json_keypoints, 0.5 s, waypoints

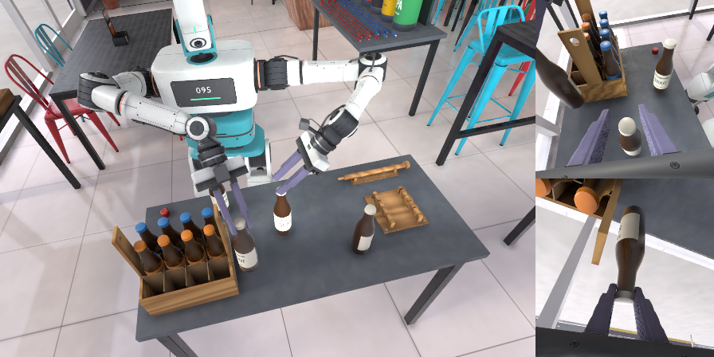R 601 130 309, 63 31 -71, -44 90 0, 29. L 412 229 253, 13 -69 -71, -98 -19 0, 48. Base. Camera 1031 239 936, -68 -5 -73, 1 100 -7
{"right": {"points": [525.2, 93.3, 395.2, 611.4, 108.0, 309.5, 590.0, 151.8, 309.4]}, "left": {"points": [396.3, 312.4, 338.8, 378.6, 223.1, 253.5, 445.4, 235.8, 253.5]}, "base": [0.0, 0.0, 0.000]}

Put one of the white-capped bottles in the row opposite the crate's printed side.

{"right": {"points": [573.4, 7.9, 437.6, 654.1, 36.2, 352.8, 645.1, 54.5, 352.9]}, "left": {"points": [395.9, 312.2, 339.1, 378.2, 222.9, 253.8, 445.0, 235.6, 253.8]}, "base": [0.0, -0.1, 0.000]}
